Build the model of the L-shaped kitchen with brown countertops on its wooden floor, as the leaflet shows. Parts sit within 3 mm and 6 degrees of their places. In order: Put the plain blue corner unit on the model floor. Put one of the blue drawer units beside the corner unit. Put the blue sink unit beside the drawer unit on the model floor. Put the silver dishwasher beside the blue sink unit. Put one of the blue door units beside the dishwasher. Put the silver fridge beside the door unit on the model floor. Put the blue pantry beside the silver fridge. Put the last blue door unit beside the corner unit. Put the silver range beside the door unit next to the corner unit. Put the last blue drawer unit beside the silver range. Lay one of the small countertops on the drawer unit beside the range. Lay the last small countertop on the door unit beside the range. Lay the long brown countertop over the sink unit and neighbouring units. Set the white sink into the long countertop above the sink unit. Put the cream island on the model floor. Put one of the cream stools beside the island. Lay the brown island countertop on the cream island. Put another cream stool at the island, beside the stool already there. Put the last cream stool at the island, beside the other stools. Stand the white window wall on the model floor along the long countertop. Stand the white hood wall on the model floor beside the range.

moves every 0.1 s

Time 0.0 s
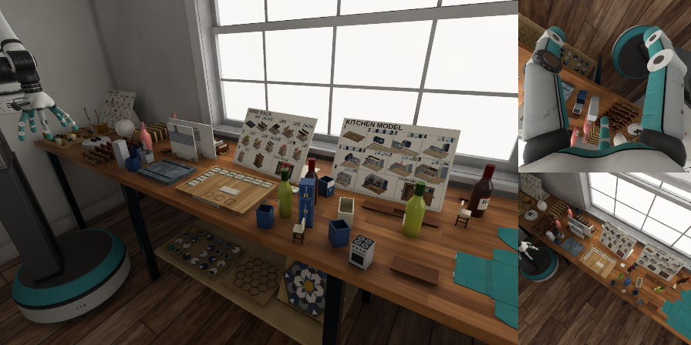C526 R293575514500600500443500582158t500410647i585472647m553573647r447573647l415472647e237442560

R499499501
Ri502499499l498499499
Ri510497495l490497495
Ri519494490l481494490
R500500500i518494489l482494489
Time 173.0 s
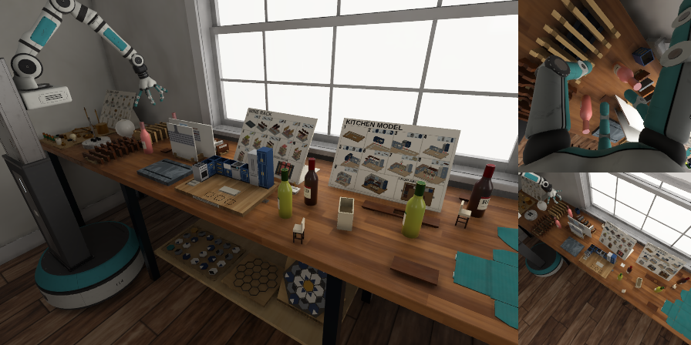C526 R335588699517598513564500423071t500457647i613463629m526535647r474535647l388464629e267455646

R542491504507541505500
R542491504507542505500
R541491504507542506500
R543491504507541506500
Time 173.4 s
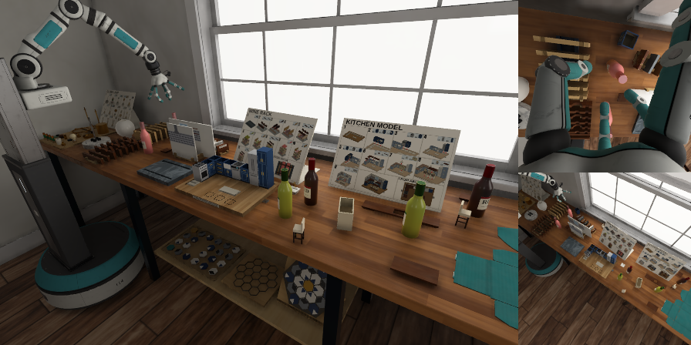C526 R354584701516598513506512401071t500457647i613463629m525535647r474535647l388464629e276462647

R544491505507541505500
R544491505507539505500
R543493505506536505500
R537500503505529504500
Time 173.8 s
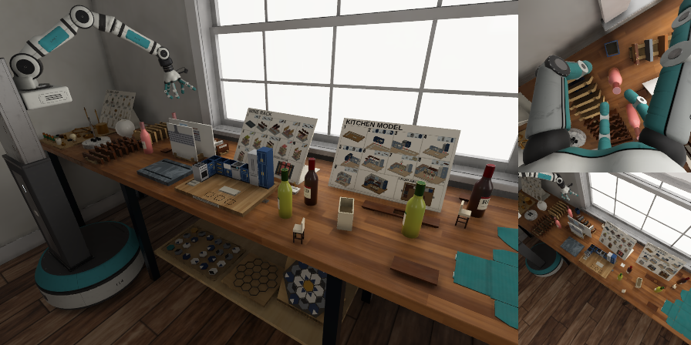C526 R373581703515598513450519416071t500457647i613463629m525535647r474535647l388464629e285473649

R529508503504522502500
R519516502503517501500
R512523501502513501500
R505532500501508501500
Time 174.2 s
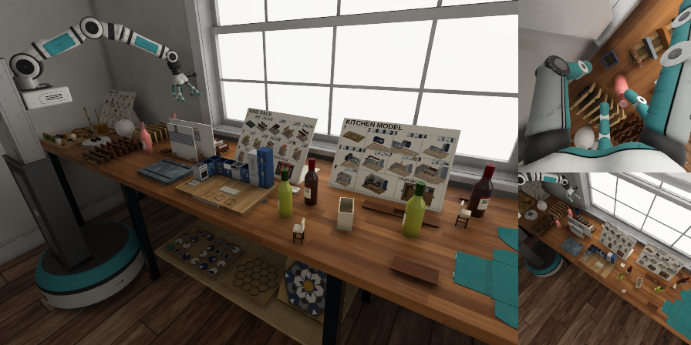C526 R383588704515598513428520434071t500457647i613463629m525535647r474535647l388464629e292485650

R501541499
R500549499501500499500
R499554499
R499551500
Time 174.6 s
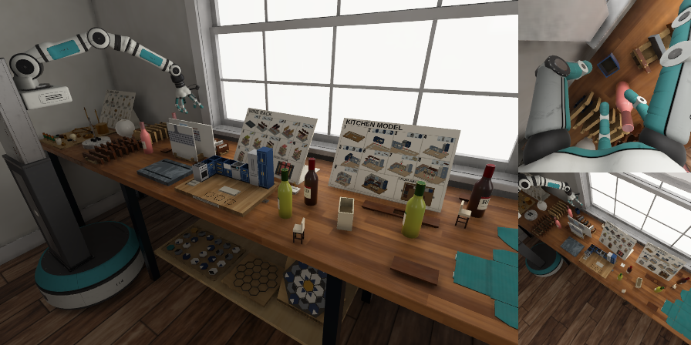C526 R384608704515598513426520436071t500457647i613463629m526535647r474535647l388464629e296498652

R498544500
R498534499
R498526499
R499514499
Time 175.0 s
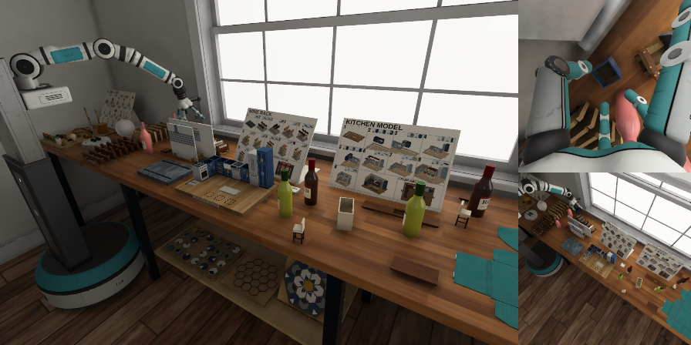C526 R383625704515598514426520436071t500457647i613463629m526535647r474535647l388464629e298509653

R499505500
hold
hold
R499499499
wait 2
